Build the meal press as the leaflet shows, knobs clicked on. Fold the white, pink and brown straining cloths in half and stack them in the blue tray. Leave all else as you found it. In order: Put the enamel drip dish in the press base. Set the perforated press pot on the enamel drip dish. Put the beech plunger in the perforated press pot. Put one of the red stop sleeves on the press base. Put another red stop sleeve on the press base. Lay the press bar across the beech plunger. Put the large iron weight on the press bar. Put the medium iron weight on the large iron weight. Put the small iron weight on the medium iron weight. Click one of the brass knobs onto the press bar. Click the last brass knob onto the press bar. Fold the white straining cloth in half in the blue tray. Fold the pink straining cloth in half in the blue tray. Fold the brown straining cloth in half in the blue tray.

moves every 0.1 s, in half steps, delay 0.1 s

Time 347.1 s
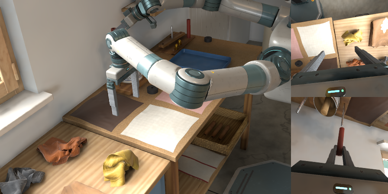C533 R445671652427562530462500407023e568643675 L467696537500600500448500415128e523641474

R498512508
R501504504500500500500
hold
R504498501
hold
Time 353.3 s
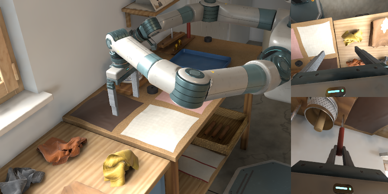C533 R445698653427561530462500407023e566658679 L467696537500600500448500415128e523641474

R504514499
R504514501
R504512501
R504512501
R504514501
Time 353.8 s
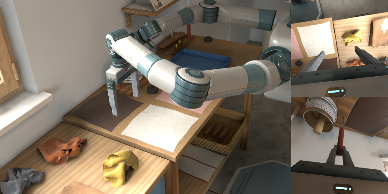C533 R445701653427561530462500407023e566660680 L467696537500600500448500415128e523641474

R504514499
R502514499
R502514499
R502514501
R504512501
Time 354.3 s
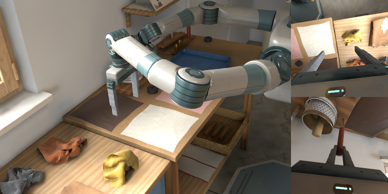C533 R445704653427561530462500407023e566662680 L467696537500600500448500415128e523641474

R504512501
R504512501
R504514501
R504514501
R504514501
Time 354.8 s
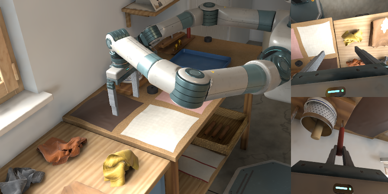C533 R445708653427561530462500407023e566663680 L467696537500600500448500415128e523641474

R504514501
R504514501
R504514501
R504514501
R502512499
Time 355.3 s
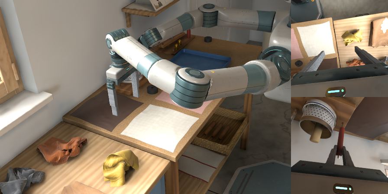C533 R445711653427561530462500407023e566665680 L467696537500600500448500415128e523641474

R502512499
R502512499
R504514501
R504514501
R504514501
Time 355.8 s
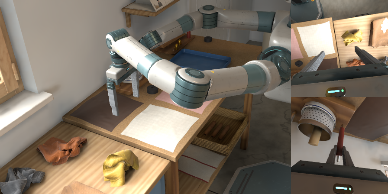C533 R445714653427562530462500407023e565667680 L467696537500600500448500415128e523641474

R504512501
R504512501
R504514501
R504514501
R502514501
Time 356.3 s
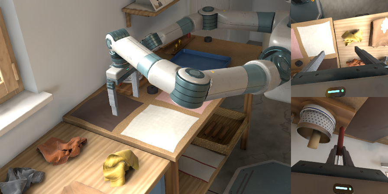C533 R445717653427561530462500407023e565669680 L467696537500600500448500415128e523641474

R502512501
R502510499
hold
hold
R504502501
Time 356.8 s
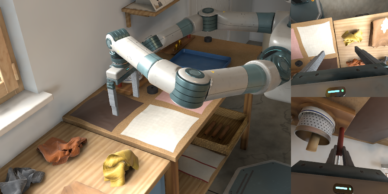C533 R445719653427561530462500407023e565670680 L467696537500600500448500415128e523641474

hold
hold
R502498501500500500500
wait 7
R504498501500500500516
hold
hold
